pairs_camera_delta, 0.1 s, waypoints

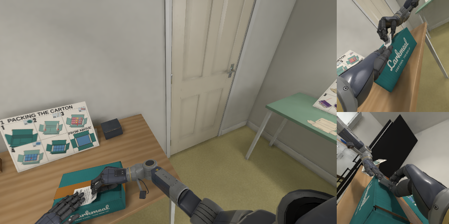R -301 326 595, -78 60 15, -56 -58 -60, 0, tips 15 41 123, 24 53 124, 6 52 123, -10 43 56, -22 42 51. L -393 447 566, 20 52 83, -44 80 -39, 33, tips 55 -104 74, 27 -148 92, 4 -157 97, -18 -148 94, -40 -124 84. Base. Head -20 36. Camera 737, 0 -81 -58

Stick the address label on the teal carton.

R: position x=-4 y=-5 z=-3 rotation rx=+0.0 ry=+0.1 rz=+0.0 grip=+20 thumb thumb_x=+0 thumb_y=-15 thumb_z=+1 index index_x=-1 index_y=+15 index_z=+1 middle middle_x=+0 middle_y=+15 middle_z=+2 ring ring_x=+0 ring_y=-2 ring_z=+4 little little_x=+1 little_y=-2 little_z=+3 | L: position x=-2 y=+10 z=+5 rotation rx=-3.0 ry=-1.0 rz=+0.4 grip=-17 index index_x=+0 index_y=+11 index_z=+12 middle middle_x=+0 middle_y=+11 middle_z=+12 ring ring_x=+1 ring_y=+9 ring_z=+10 little little_x=+1 little_y=+3 little_z=+3 | base forward=+0 left=+0 turn_left=+0.0 | head pan=+1.0 tilt=-0.1
